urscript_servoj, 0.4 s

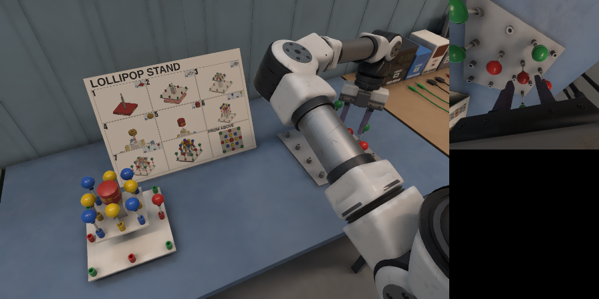R joints 8 105 102 89 67 93 -29, 562 -387 101, -12 25 -96, -90 -43 0, 43. Torso joints 612. Base. Camera 299 259 636, 56 -42 -72, -61 -79 -2
servoj([0.1483, 1.8269, 1.7797, 1.5506, 1.1680, 1.6180, -0.5111])
rq_move(155)
set_torso([0.612])
set_base([0.000, 0.000, 0.0000])

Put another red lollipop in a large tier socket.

servoj([0.1535, 1.8052, 1.7996, 1.5524, 1.1903, 1.5979, -0.5062])
rq_move(166)
set_base([0.000, 0.000, -0.0001])
